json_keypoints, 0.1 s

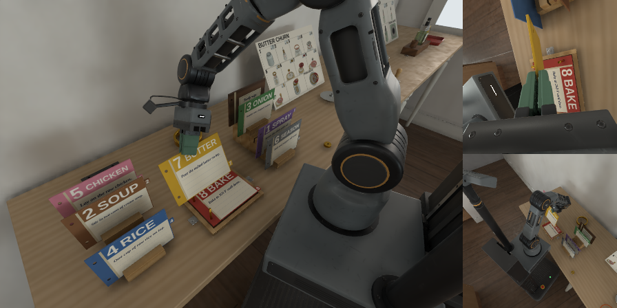R 441 71 1052, -14 55 -82, 85 -35 -38, 2. Base. Camera 134 418 1445, 35 -65 -67, -89 -46 -1
{"arm": {"points": [457.2, 4.6, 1150.8, 431.2, 74.9, 1056.4, 450.2, 67.0, 1047.9]}, "base": [0.0, 0.0, 0.000]}

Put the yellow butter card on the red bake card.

{"arm": {"points": [473.7, -32.5, 1124.9, 428.4, 43.1, 1042.8, 442.8, 36.1, 1030.8]}}
